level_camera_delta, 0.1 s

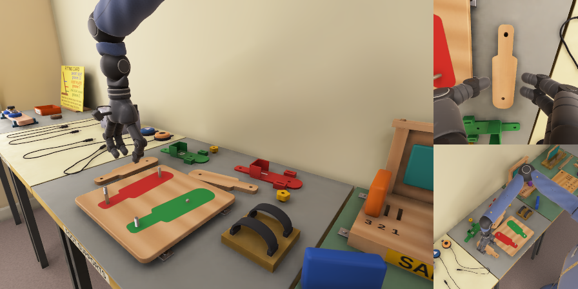R -274 282 688, 0 100 0, -79 0 61, 58, tips 0 -41 167, 15 39 168, -15 40 168. Camera 1112, 0 34 94, 100 0 0

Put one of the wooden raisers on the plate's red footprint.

R503500502500500500501t500499500i500500500m500500500
